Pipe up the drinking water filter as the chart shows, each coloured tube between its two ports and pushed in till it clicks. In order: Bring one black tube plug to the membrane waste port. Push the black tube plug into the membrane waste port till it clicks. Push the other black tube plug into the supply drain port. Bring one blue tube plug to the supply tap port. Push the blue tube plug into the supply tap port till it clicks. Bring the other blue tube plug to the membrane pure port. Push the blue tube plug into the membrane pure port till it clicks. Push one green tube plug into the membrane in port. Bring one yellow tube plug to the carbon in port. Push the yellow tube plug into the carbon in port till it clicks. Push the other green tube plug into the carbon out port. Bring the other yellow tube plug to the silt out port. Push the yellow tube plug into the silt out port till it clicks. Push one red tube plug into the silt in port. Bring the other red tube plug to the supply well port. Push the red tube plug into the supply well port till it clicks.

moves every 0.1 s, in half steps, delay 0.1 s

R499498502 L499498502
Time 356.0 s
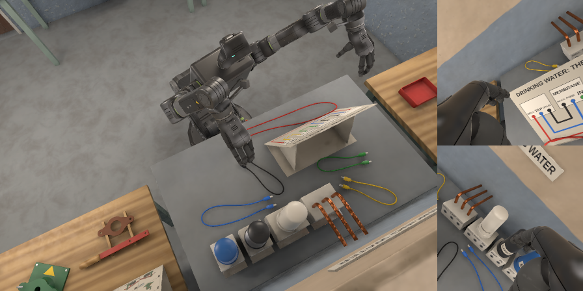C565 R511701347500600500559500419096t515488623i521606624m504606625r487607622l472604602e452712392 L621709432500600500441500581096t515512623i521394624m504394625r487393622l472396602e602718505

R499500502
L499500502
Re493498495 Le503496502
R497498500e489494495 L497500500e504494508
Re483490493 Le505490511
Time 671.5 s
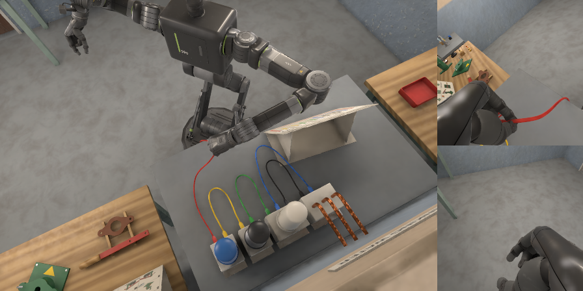C565 R343715474515582445405527515016t515525624i515569626m507544574r490540566l478539560e359717558 L492751368498599514599501513000t512456624i517450625m506455563r490457556l478459551e582703401

L596488470502510499500
L596492471501510497500
L595498474499510498500
L595504474499512498500
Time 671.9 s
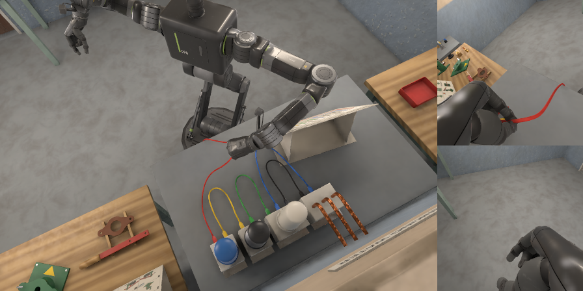C565 R343715474515582445405527515016t515525624i515569626m507544574r490540566l478539560e359717558 L511749363499599515600500506000t512456624i517450625m506455563r490457556l478459551e588704409

L598510475497512499500
L596514476497512499500
L595520479496512500500
L593526479496514500500
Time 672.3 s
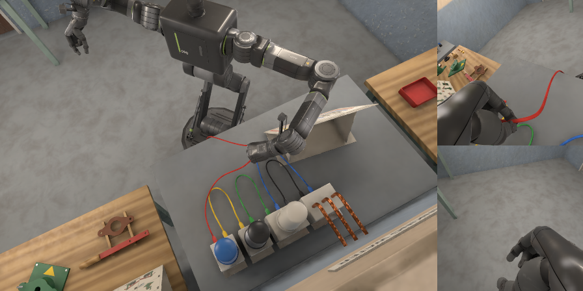C565 R343715474515582445405527515016t515525624i515569626m507544574r490540566l478539560e359717558 L530751358500599513600501499000t512456624i517450625m506455563r490457556l478459551e591705414

L591532480496514500500
L590538483495514498500
L586546484493512499500
L580554485493512499500
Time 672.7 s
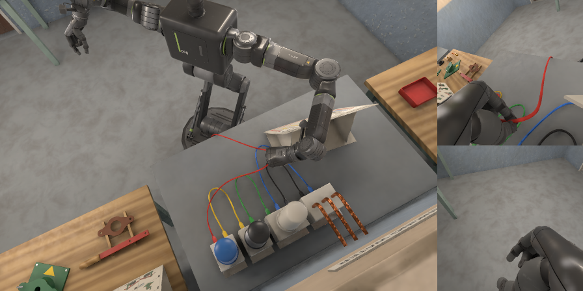C565 R343715474515582445405527515016t515525624i515569626m507544574r490540566l478539560e359717558 L548758354500600510599501490000t512456624i517450625m506455563r490457556l478459551e593705416

L575562487494512500500
L567570490494510500500
L557578492494508500500
L550584495493508499500
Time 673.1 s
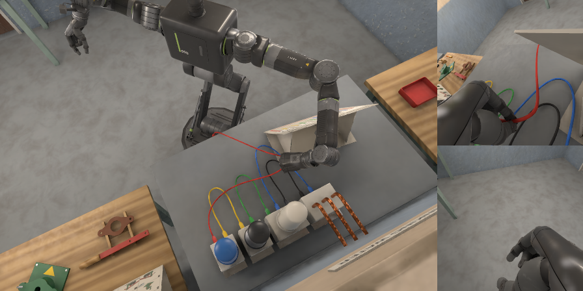C565 R343715474515582445405527515016t515525624i515569626m507544574r490540566l478539560e359717558 L562770352500600505598501483000t512456624i517450625m506455563r490457556l478459551e592706415

L540584499493506499500
L532578500494504500500
L525562498496502500500
L516546498497502499500
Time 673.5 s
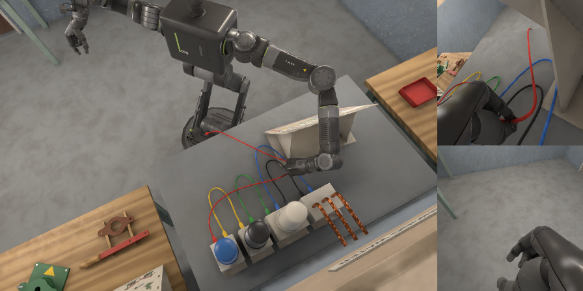C565 R343715474515582445405527515016t515525624i515569626m507544574r490540566l478539560e359717558 L570786352500600501598500479000t512456624i517450625m506455563r490457556l478459551e590707412

L508526499
hold
hold
hold
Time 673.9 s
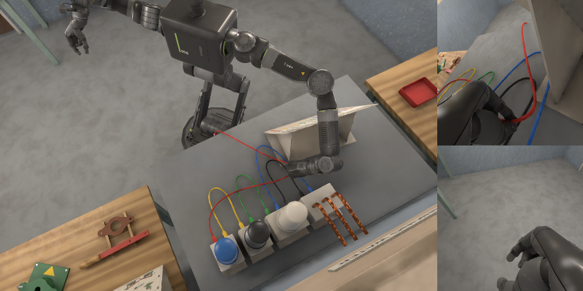C565 R343715474515582445405527515016t515525624i515569626m507544574r490540566l478539560e359717558 L572791352500600500598500478000t512456624i517450625m506455563r490457556l478459551e588709410

hold
hold
L495498498
hold
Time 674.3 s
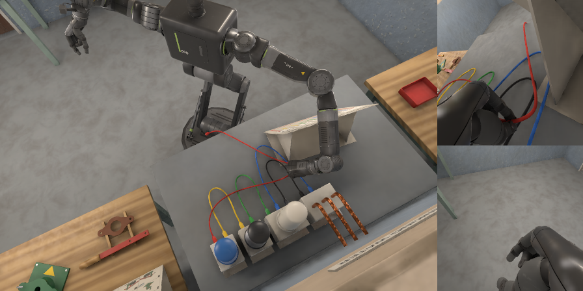C565 R343715474515582445405527515016t515525624i515569626m507544574r490540566l478539560e359717558 L572791352500600500598500478000t512456624i517450625m506455563r490457556l478459551e589709410

hold
hold
hold
hold
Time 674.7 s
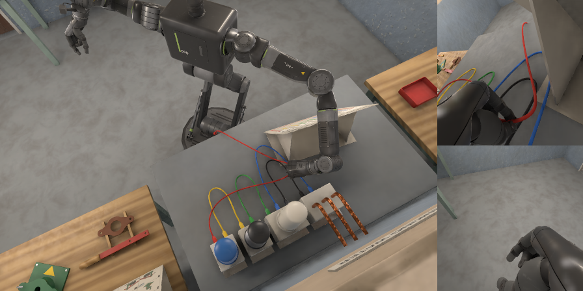C565 R343715474515582445405527515016t515525624i515569626m507544574r490540566l478539560e359717558 L571791352500600500598500478000t512456624i517450625m506455563r490457556l478459551e589709410

hold
hold
hold
hold
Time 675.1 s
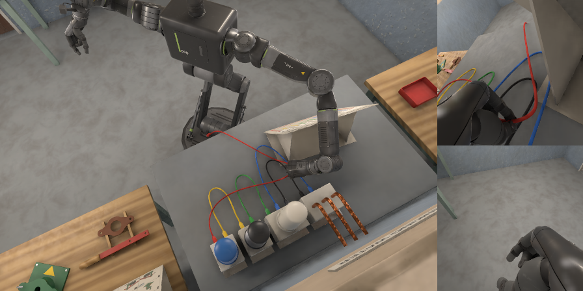C565 R343715474515582445405527515016t515525624i515569626m507544574r490540566l478539560e359717558 L571791352500600500598500478000t512456624i517450625m506455563r490457556l478459551e589709410

hold
hold
hold
hold
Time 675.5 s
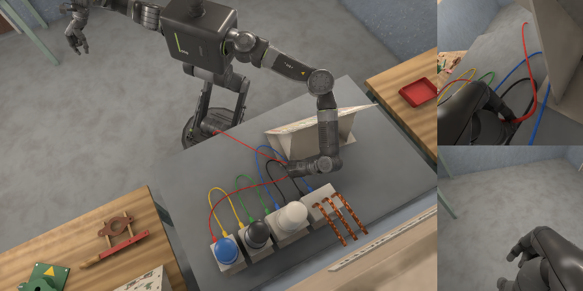C565 R343715474515582445405527515016t515525624i515569626m507544574r490540566l478539560e359717558 L571791352500600500598500478000t512456624i517450625m506455563r490457556l478459551e589709410

hold
hold
hold
L507512497
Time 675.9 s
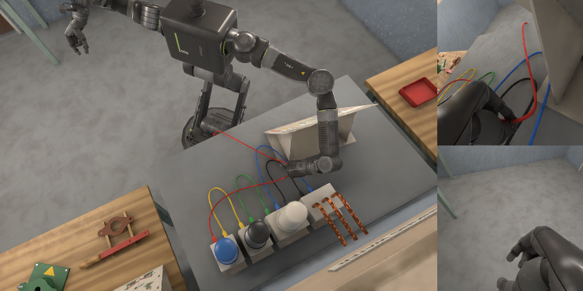C565 R343715474515582445405527515016t515525624i515569626m507544574r490540566l478539560e359717558 L571791352500600500598500478000t512456624i517450625m506455563r490457556l478459551e589709410

L515522494t509461476i509539473
L513522495t507473485i506528483m500501502r500501502l500501501
Lt504498497i500503496m500501506r500502506l501501503
Lt503517501i498484500m500503509r500502505l501502507
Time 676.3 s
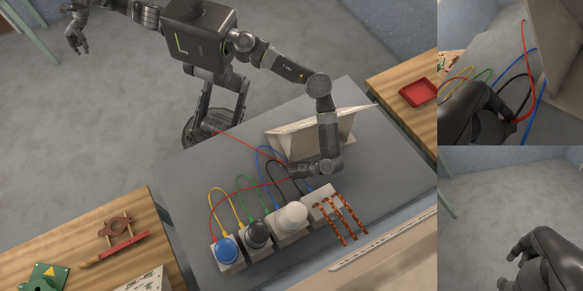C565 R343715474515582445405527515016t515525624i515569626m507544574r490540566l478539560e359717558 L573794351500600501598500478000t512457624i517450625m506456564r490458557l478459551e587710408

Lt504519501i498480501m500500506r500502507l500501505
Li498480501m500500502r500501505
Lt500507500i499492500m500500502r500501503l500500502
Lt500501500i500500501m500500502r500500502
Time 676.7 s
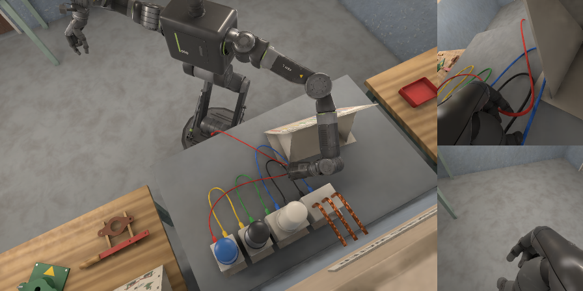C565 R343715474515582445405527515016t515525624i515569626m507544574r490540566l478539560e359717558 L574794351500600500598500478017t515475624i515430625m506457571r490460565l478461557e587710408

L497496499m500500502
L497486499i500503500m500499502l500500501
L497472499498502501500
L496454500
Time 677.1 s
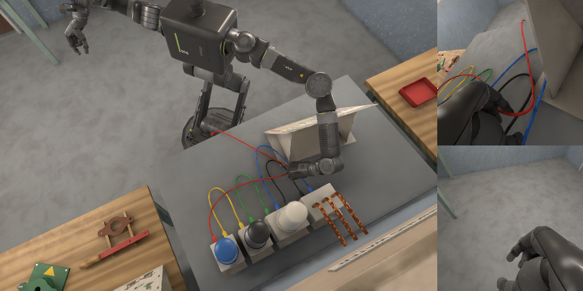C565 R343715474515582445405527515016t515525624i515569626m507544574r490540566l478539560e359717558 L574793351500600500598500478016t515475624i515431626m506457574r490460566l478461559e587710408

L490440502500500500500
L481432506502496499500l501500501
L467430509503494501500
L455436516504490500500
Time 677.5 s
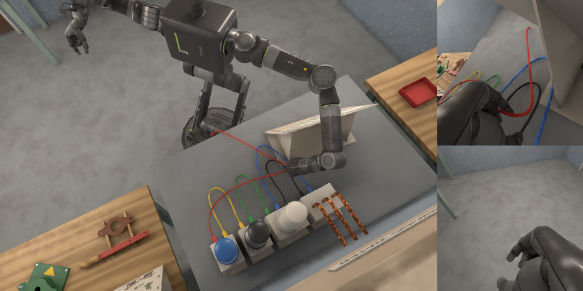C565 R343715474515582445405527515016t515525624i515569626m507544574r490540566l478539560e359717558 L571782352500600500598500479016t515475624i515431625m506456574r490460566l479461559e591707413

L446446520506488500500
L442456522506486500500
L443464519506486500500
L452472515504488500500
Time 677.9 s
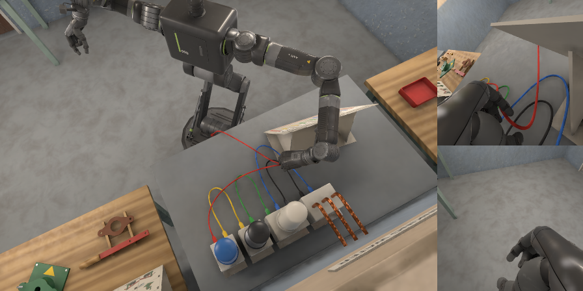C565 R343715474515582445405527515016t515525624i515569626m507544574r490540566l478539560e359717558 L561772356500600503599500487016t515475624i515432625m506456574r490460566l479461560e594705419

L464482513503492501500
L479490506
hold
hold
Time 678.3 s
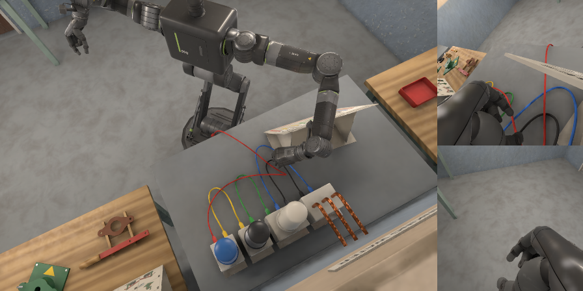C565 R343715474515582445405527515016t515525624i515569626m507544574r490540566l478539560e359717558 L556769359500600505600500492016t515475624i515432625m506456574r490460567l479461560e596704422

hold
L499500498502500499500
hold
hold
